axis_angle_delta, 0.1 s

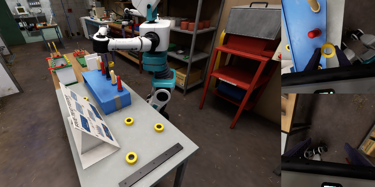R 400 -440 275, 0 0 -100, -50 -87 0, 128. L 384 161 211, 0 0 -100, -57 -82 0, 52. Base. Camera -101 1141 643, 20 -79 -57, -98 -21 -4

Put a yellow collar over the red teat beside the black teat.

right position: 0.0 0.0 0.0
left position: 2.4 -0.2 3.3; rotation: 0.00 0.00 1.00 24.0; gripper: 4.6
base: 0.0 0.0 0.0
